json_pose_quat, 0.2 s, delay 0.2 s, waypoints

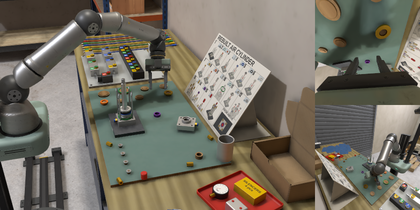R 628 62 940, -14 -55 -82, 97 -25 -1, 54. Base. Camera 242 -1351 1667, 23 84 -49, 96 -27 -1
{"arm": {"position": [0.628, 0.062, 0.940], "rotation": [0.181, 0.753, 0.587, -0.237], "gripper": 0.054}, "base": [0.000, 0.000, 0.000]}

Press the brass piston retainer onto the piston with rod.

{"arm": {"position": [0.682, 0.107, 0.916], "rotation": [0.206, 0.682, 0.669, -0.212]}}
